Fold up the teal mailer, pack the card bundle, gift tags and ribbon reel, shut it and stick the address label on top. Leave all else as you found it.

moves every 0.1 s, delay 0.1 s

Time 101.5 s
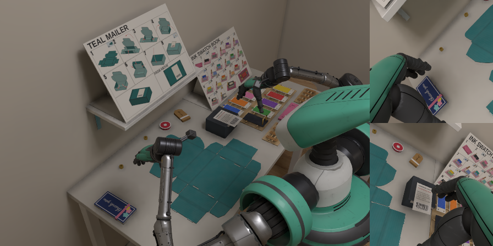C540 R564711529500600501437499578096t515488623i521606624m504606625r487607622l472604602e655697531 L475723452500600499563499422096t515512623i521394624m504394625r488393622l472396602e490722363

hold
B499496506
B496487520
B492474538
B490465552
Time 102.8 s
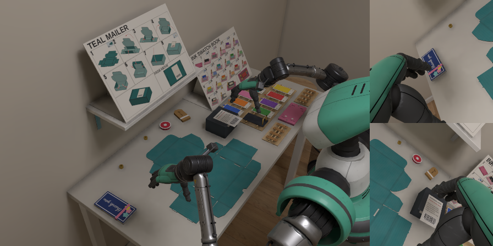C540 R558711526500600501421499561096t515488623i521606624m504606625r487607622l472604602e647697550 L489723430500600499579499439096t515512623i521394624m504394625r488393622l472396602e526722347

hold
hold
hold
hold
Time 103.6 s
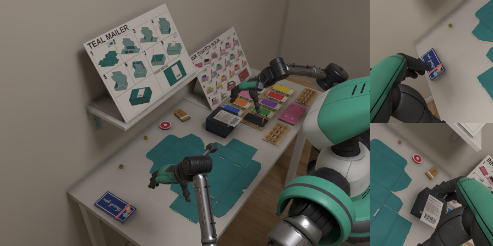C540 R558712527500600501421499561096t515488623i521606624m504606625r487607622l472604602e648696549 L490723431500600499579499439096t515512623i521394624m504394625r488393622l472396602e526721347

Re508488497 Le509488494
Re509487496 Le510487494
Re508487496 Le509487495
R500500500e508487497 L500500500e508488495
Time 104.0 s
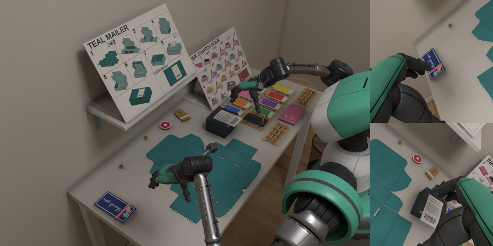C540 R558711527499600501421499561096t515488623i521606624m504606625r487607622l472604602e651691548 L490723431500600499579500439096t515512623i521394624m504394625r488393622l472396602e530716345

R501501500e506490498 L501500500e506491497
R500499500e504493498 Le504494498
hold
hold
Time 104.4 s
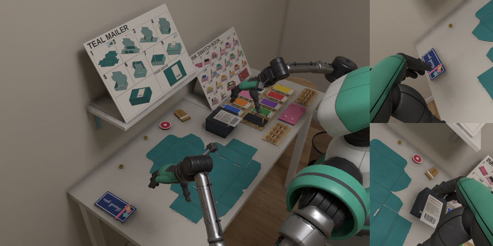C540 R559712527500600501421499561096t515488623i521606624m504606625r487607622l472604602e653687547 L490723431500600499579499439096t515512623i521394624m504394625r488393622l472396602e532713344

hold
hold
hold
L500499500
Ri499500500m500493500r500499500
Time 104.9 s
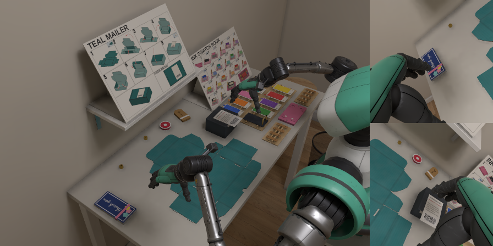C540 R558711527500600501421499561096t515488623i521606624m504606625r487607622l472604602e653688547 L490723431500600499579499439096t515512623i521394624m504394625r488393622l472396602e532713344

Ri497500500m500467494r500480501l501492504
Ri495500500m501444473r501448487l503463506
Ri495500500m502448456r502436457l507439486
Rm501470459r502456447l507444457
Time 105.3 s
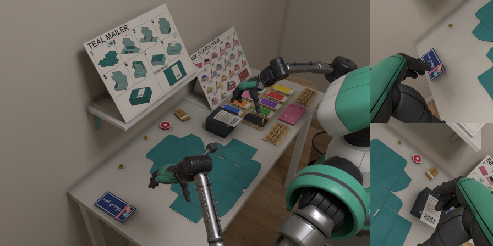C540 R558711527500600501421499561076t515488623i517605624m505553601r488556609l474567608e653688547 L490723431500600499579499439096t515512623i521394624m504394625r488393622l472396602e532713344

Rm501491477r502484459l505472452
Rm501498493r501498485l501496470
Rm501499495r500500498l500500493
Rr500500498l500500498
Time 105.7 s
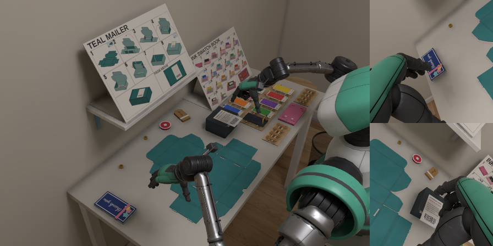C540 R558711527500600501421499561072t515488623i515605624m506544578r490539570l479539561e652688547 L490723431500600499579499439096t515512623i521394624m504394625r488393622l472396602e532713344

Rr500500498l500500498 Li499500500m500505500r500501500
Rl500500498 Li497500500m500529496r500518501l500505503
Rr500500498l500500499 Li496500500m501554477r501549490l503533506
Li495500500m502554460r502563461l507560489
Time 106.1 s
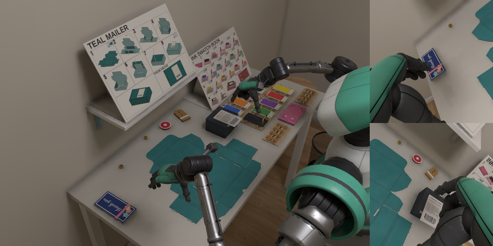C540 R558711527500600501421499561072t515488623i515605624m507543575r490540567l479539560e652688547 L490723431500600499579499439088t515512623i519394624m504423621r488413622l472404607e532713344

Lm502533454r502546449l507559461
Lm501512470r501519460l502532454
Lm500501488r501503479l501507468
Lm500501496l501499491
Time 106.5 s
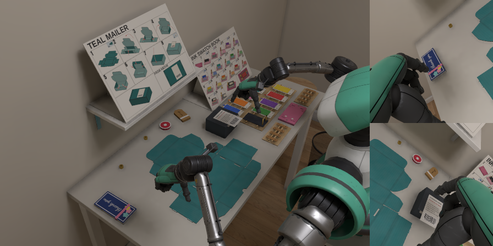C540 R558711527500600501421499561072t515488623i515605624m507543575r490540566l479539560e652688547 L490723431500600499579500439071t515512623i515395624m506456576r490460571l478461564e532713344

R501500500t500501500i500495501 Lt500499500i500505501r501500495l501500495
R503506498500495501500t500506502i500488502 L505504508500505500500t500494502i500510502
R506515495500488501500t500511501i500483497 L513510518500512500500t500491501i500510501
R508522493500483502500t500514500i500486494 L518515526500517500500t500492501
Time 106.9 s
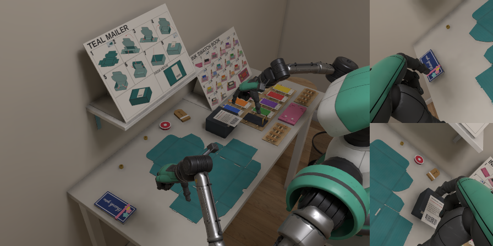C540 R559714526499600501416499555061t515493624i515593625m507543575r490540566l479539560e656689547 L492725434500600499574499433062t515508624i515403625m506457574r491460566l479461559e532715345

R509524493499482502500t500512498i500488487 L519516528500518500500
R509523493499482502500t500509494i501489486 L518515528500518500500t500499500i500502500
R508523493499482502500t500510488i500496493 L518515527500518500500t500498500i500500501
R508523493499482502500t500511484i500497494 L518515526501518500500
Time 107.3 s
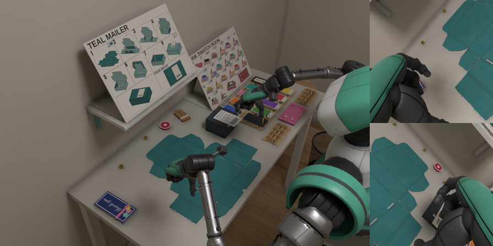C540 R563724523496600500405497531038t516508619i516578610m507543575r490540566l479539560e666692546 L500732446500600499554499416056t515503624i515406625m506457574r491460566l479461559e530720351

R508523493499482502500t501509490i500501499 L518516527501518500500i500499500
R508523493500482502500t500506501i502492495m500500498r500501498l500500499 L519516527501518500500
R508523493500482502500t500499500i500498499m500500499r500501500l501500500 L519516527500518500500
R508523493499482502500t499504498i500496499r500500499 L518515527500517500500
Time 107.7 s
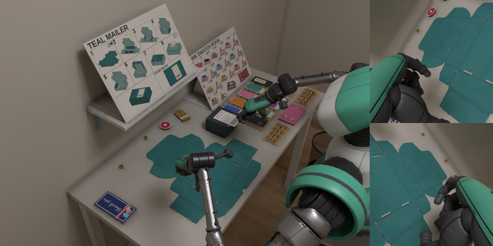C540 R566734519495600498400495505027t516517612i517574607m507543573r490540565l479539559e674693544 L508739457500600499530499405054t515501625i515406625m506457574r491460566l479461559e529725359

R508523493499482502500t499498496i499503501r500500501 L518515527501517500500
R508524493499482502500t500500498i500501500 L518515527501518500500
R508523493499482502500t501499498i500502500 L518516527500518500500
R508523493499482502500 L518516527500518500500
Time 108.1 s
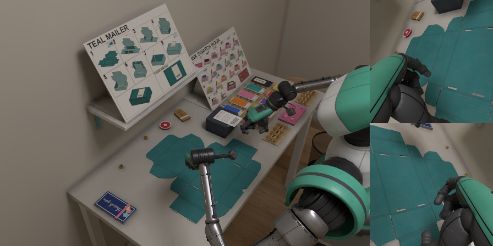C540 R569744516493600496403492479028t516517608i516576607m507543574r490540566l479539560e678695542 L515745468500600499505499400054t515501625i515405625m506457574r491460566l479461559e528729368

R508523493500482502500 L519515527501518500500
R508524493500482502500 L519515527501518500500
R508523493500482502500 L518516527500517500500
R507523493499482502500 L518516526500517500500
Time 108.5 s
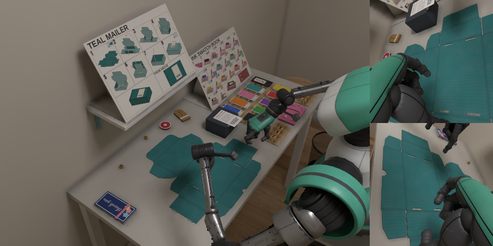C540 R572754513492599494412490454028t517517607i516576607m507543574r490540566l479539560e679697542 L523752479500600499479499402054t515501625i515405625m506457574r491460566l479461559e529732380

R507524494499482502500 L517516524501518500500
R505524495500482502500e491507502 L513518519501518500500
R504524496500482502500 L509521512500517500500
R502522498500483502500 L504521506500516500500
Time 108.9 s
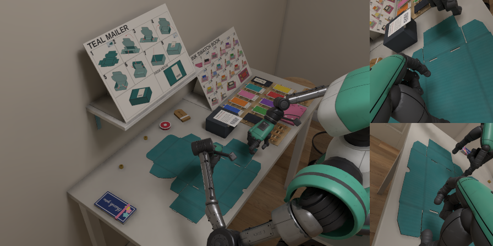C540 R575764511491599491427487433028t517517607i516576607m507543574r490540566l479539560e675700542 L529760487500600500455499411054t515501625i515405625m506457574r491460566l479461559e530734389

R501521499500485501500 L502520502501514500500
R500516500500489501500 L501515501501511500500
R500511500500492501500 L500511500500507500500
R500505500 L500505500500504500500
